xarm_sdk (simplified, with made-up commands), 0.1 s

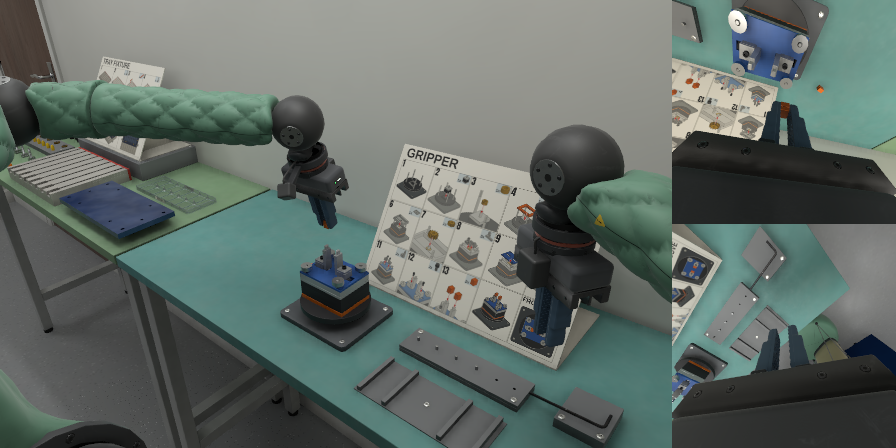R 571 -352 1064, 0 0 -100, -74 -68 0, 14. L 775 70 1034, 27 -5 -96, 19 98 0, 11. Camera 6 -388 1487, 77 44 -46, 47 -88 -5
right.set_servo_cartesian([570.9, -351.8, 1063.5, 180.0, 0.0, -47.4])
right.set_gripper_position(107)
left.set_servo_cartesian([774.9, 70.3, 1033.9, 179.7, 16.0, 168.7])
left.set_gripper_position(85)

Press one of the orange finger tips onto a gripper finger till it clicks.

right.set_servo_cartesian([571.2, -351.5, 1063.5, 180.0, 0.0, -47.3])
left.set_servo_cartesian([748.5, 57.8, 1040.4, 180.0, 15.8, 165.8])
left.set_gripper_position(3)
